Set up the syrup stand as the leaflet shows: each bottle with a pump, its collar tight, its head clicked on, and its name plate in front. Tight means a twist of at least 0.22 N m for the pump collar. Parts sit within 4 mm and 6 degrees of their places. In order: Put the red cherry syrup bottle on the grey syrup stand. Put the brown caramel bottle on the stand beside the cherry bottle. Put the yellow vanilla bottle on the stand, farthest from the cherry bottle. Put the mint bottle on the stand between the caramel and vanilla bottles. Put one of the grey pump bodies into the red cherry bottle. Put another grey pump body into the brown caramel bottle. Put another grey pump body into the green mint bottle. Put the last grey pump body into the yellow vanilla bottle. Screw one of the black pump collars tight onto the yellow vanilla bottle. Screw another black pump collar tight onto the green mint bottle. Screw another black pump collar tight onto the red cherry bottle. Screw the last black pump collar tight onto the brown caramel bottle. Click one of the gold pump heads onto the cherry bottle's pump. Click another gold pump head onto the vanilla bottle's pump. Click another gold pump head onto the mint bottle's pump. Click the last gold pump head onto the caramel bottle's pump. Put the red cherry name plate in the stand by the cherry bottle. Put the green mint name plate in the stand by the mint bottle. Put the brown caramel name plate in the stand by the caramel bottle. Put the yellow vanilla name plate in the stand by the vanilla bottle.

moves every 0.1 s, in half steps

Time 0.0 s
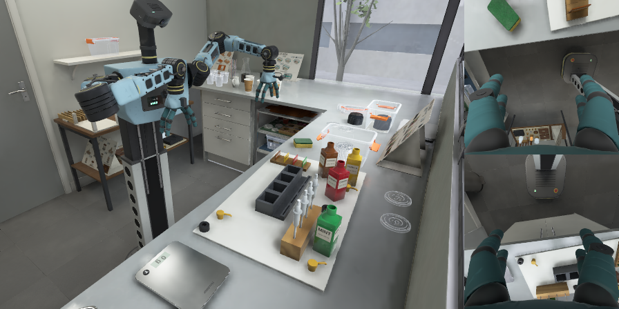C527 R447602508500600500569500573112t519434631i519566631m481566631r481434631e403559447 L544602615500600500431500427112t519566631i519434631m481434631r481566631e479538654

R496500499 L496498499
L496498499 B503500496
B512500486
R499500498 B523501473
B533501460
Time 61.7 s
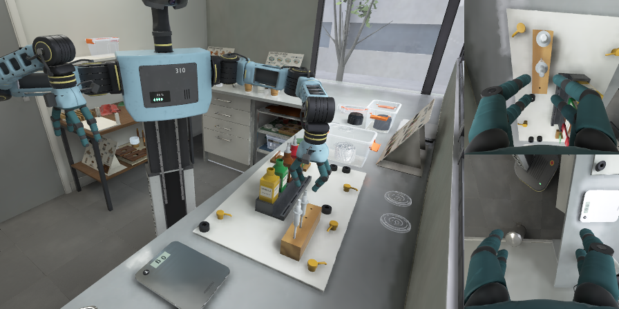C527 R392578432500600500584500446112t519434631i519566631m481566631r481434631e324549457 L554614428500600500412499547032t519524631i519476631m481476631r481523631e557558505

hold
hold
hold
hold
L501500504
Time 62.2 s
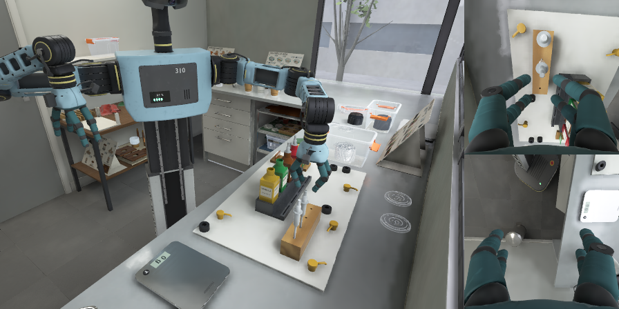C527 R392578432500600500584500446112t519434631i519566631m481566631r481434631e324548457 L555614428500600500412500547032t519524631i519476631m481476631r481523631e557558505

hold
hold
hold
L499518504t500495500i500505500m500505500r500496500
L497536503
L497548503r500496500
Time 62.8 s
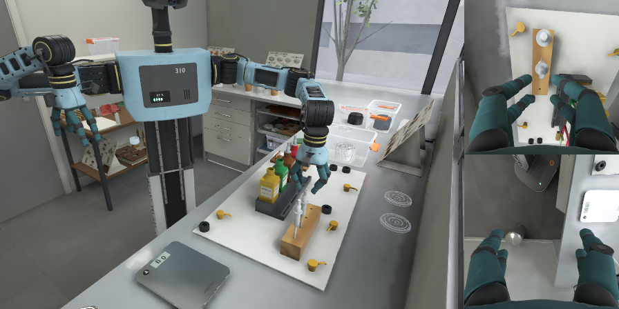C527 R392578432500600500584500446112t519434631i519566631m481566631r481434631e324548457 L555617428500600500412500547026t519521631i519479631m481479631r481521631e557559505

L498546501t500497499i500506499m500505499r500494499
L499532502t500499500i500501500m500501500r500499500
hold
hold
Lt500495500i500505500m500504500r500495500
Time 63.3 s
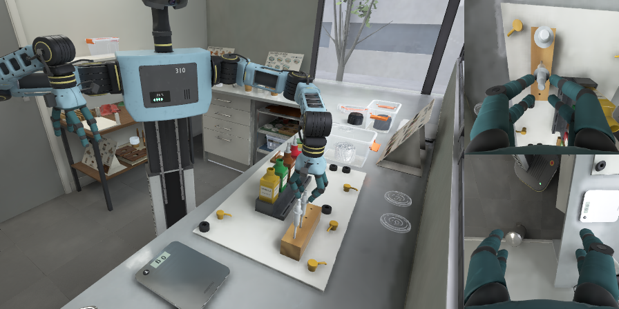C527 R392578432500600500584500446112t519434631i519566631m481566631r481434631e324548457 L554623428500600500412500547021t519519631i519482631m481481631r481519631e557561505

Li500505500r500495500
Lt500495500i500505500r500495500
Lt500495500i500505500m500504500r500495500
Lm500504500r500496500
Lt500501500i500500499
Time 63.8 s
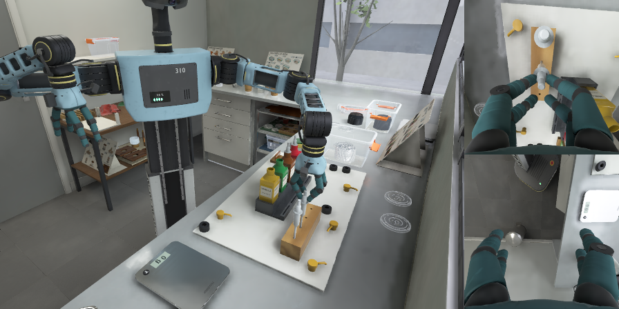C527 R392578432500600500584500446112t519434631i519566631m481566631r481434631e324548457 L554623428500600500412500547010t519513632i519486632m481487631r481512631e557561505

Lt500498499i500504498m500501499r500498499
Lt500494497i500510496m500505497r500494497
Lt500491496i500513495m500509496r500490495
hold
Lt500492497m500505498
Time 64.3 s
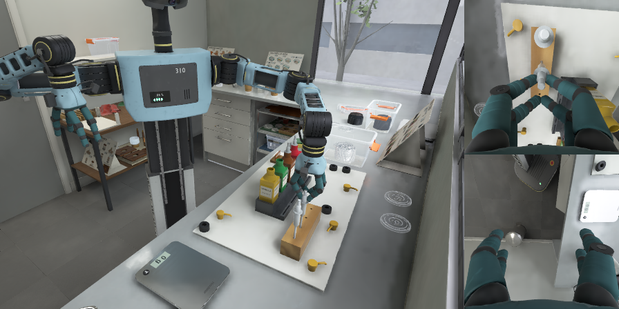C527 R392578432500600500584500446112t519434631i519566631m481566631r481434631e324548457 L554623428500600500412500547008t519512630i519487631m481493628r481505628e557561505

hold
hold
L499478502
L499456502
L499434502
L499424504
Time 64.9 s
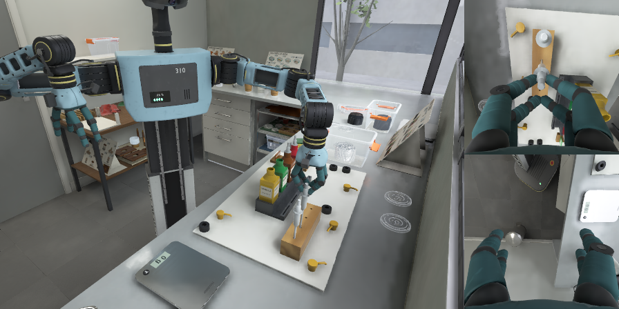C527 R392578432500600500584500446112t519434631i519566631m481566631r481434631e324548457 L554615428500600500412500547008t519512630i519487631m481493628r481505628e557559505

L497420510500504500500
L497420520502510501500
L494424552502516501500
L490430587500522500500
L487434615500528500500
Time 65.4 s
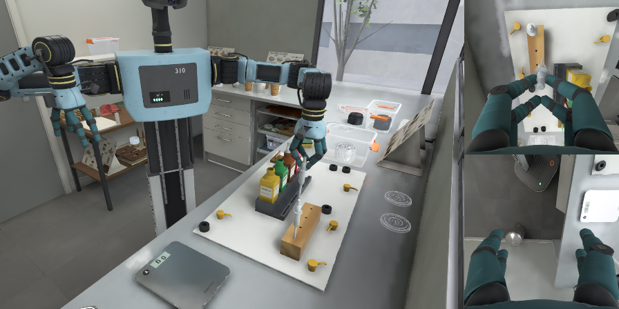C527 R392578432500600501584500446112t519434631i519566631m481566631r481434631e324549457 L553600436500600499416501555008t519512630i519487631m481493628r481505628e560553513

L484434631502530501500
L483432636502532501500
L483432636504532501500
L483432634504532501500
L484434631504530501500
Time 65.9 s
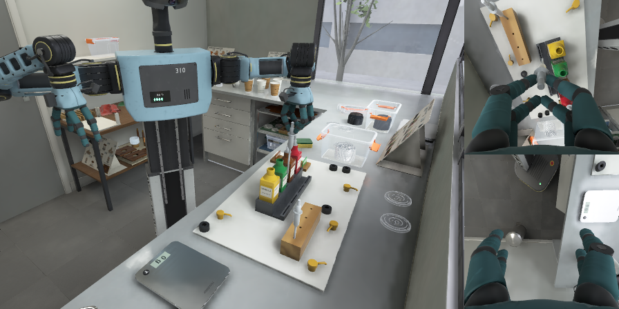C527 R392578432500600500584500446112t519434631i519566631m481566631r481434631e324548457 L549583468501600498434502575008t519512630i519487631m481493628r481505628e563550538

L484442624504528501500
L486454610504526501500
L489488576504522501500
L494518542504514501500
L498526516503508503500
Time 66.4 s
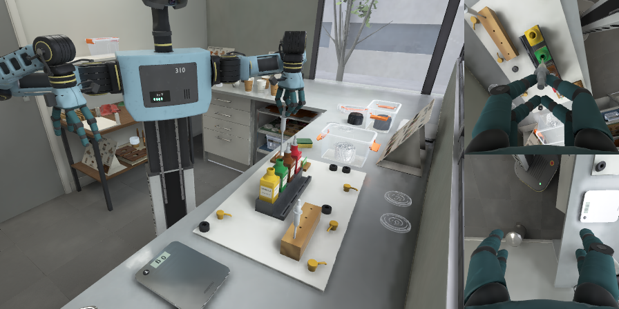C527 R392578432500600500584500446112t519434631i519566631m481566631r481434631e324548457 L547579486501600499447501585008t519512630i519487631m481493628r481505628e559549557

L498516506
hold
hold
hold
hold
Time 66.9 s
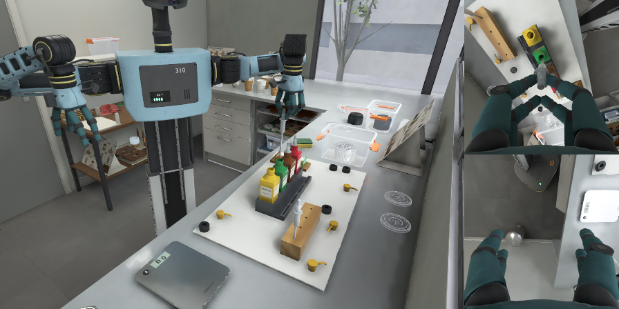C527 R392578432500600500584500446112t519434631i519566631m481566631r481434631e324548457 L547580486500600500448500585008t519512630i519487631m481493628r481505628e558549558

hold
L499518498
L499538496501500498500
L499564498
L499580502
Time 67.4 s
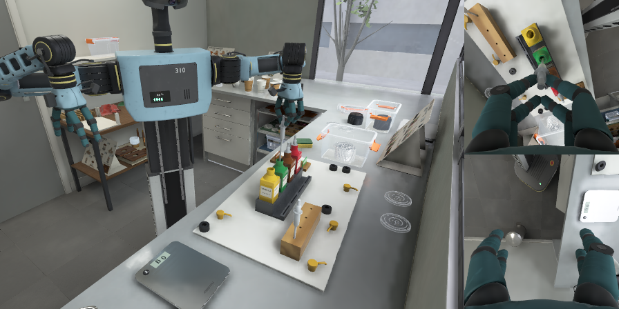C527 R392578432500600500584500446112t519434631i519566631m481566631r481434631e324548457 L547588485501600501448500585008t519512630i519487631m481493628r481505628e558549558

L498592506498500499500
L498596508
L498590506
L498580506
L499570504
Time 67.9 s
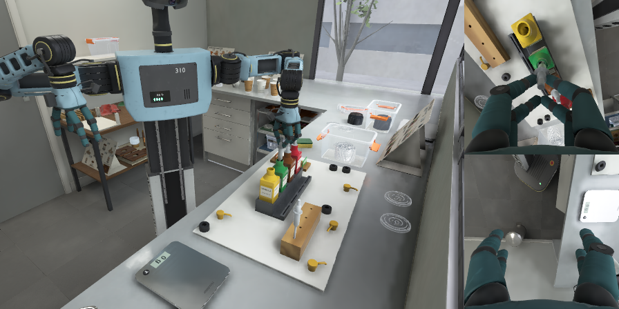C527 R392578432500600500584500446112t519434631i519566631m481566631r481434631e324548457 L547607486501600500448500585008t519512630i519487631m481493628r481505628e557550561

L499562504
L499554504
L499546504
L499530504
L499514502
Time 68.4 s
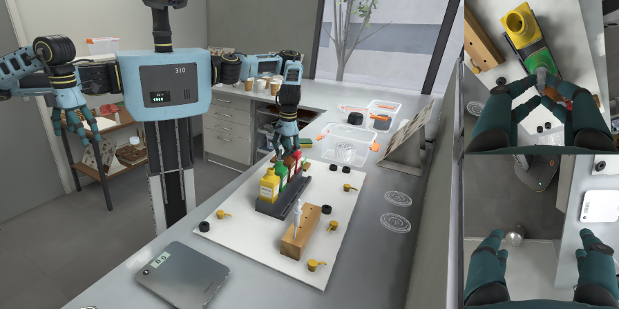C527 R392578432500600500584500446112t519434631i519566631m481566631r481434631e324548457 L547619486501600500448500585008t519512630i519487631m481493628r481505628e557550561

hold
hold
hold
L499496502t500497499i500506498m500502499r500498499
Lt501500500i500501500m500499500r500499500
